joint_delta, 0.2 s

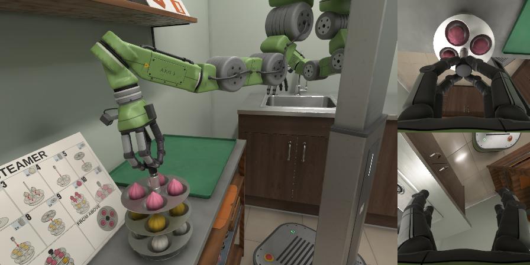R joints 24 -33 94 57 107 163 -7, 410 -341 212, 0 0 -100, 0 100 0, 126, tips 18 -74 147, 18 74 147, -18 74 147, -18 -74 147. L joints 81 37 42 31 99 160 145, 125 739 236, -18 -11 -98, 50 -86 0, 8, tips 20 11 146, 18 -14 146, -18 -9 145, -18 9 145. Torso joints 758. Base. Camera -342 1002 490, 70 -63 -33, -68 -73 -5

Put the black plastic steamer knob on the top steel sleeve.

R499499501500499500500500i500500500m500500500r500500500 L501500495503508492507492t499490496i500515494m500511495r500488494 B500500500
